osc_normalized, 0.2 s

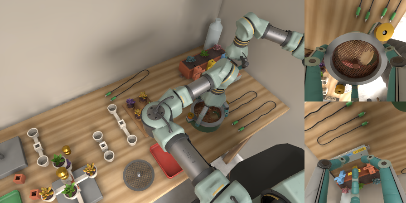R 616 -195 191, 0 1 -100, 72 69 0, 34, tips 0 -25 147, 21 12 146, -21 12 146. L 466 12 155, 0 0 -100, -52 -85 0, 137, tips 0 78 147, 65 -39 147, -64 -39 148. Base. Camera 94 461 918, 54 -27 -80, -41 -91 3

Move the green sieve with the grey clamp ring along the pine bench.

[0.000, 0.000, 0.000, 0.000, 0.000, 0.000, 0.53, 0.000, 0.000, 0.000, 0.000, 0.000, 0.000, 0.000, 0.000, 0.000, 0.001, -0.006, -0.015, 0.000, 0.000, 0.000, -0.72, 0.000, 0.000, 0.000, 0.000, 0.000, 0.000, 0.000, 0.000, 0.000, 0.000, 0.000, 0.000]
